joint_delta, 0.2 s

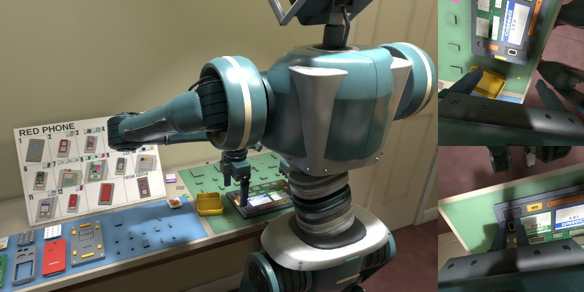R joints 80 33 -128 125 -125 61 -76, 266 -127 29, 0 1 -100, -1 100 1, 17. L joints 62 35 -99 129 57 -86 7, 265 94 81, 0 0 -100, -100 0 0, 110. Torso joints 474. Base. Camera -518 461 656, 84 -34 -44, -37 -93 0

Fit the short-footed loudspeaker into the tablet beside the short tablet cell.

R499495500501495508508515 B500500500
